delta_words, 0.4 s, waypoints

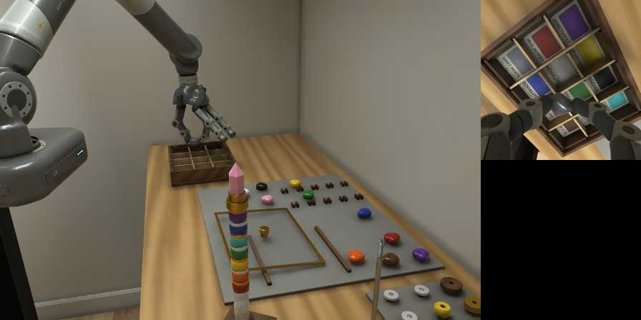R -167 377 1257, 2 100 -1, 91 -2 -42, 24, tips 0 -24 175, 30 126 155, 0 24 176, -30 126 155. Base. Camera 486, -1 35 94, 100 3 0

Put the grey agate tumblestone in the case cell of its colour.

R left 53 down 21 away 63 cw 8 close 15t500511496i500501499m500484494r500500500 B500500500
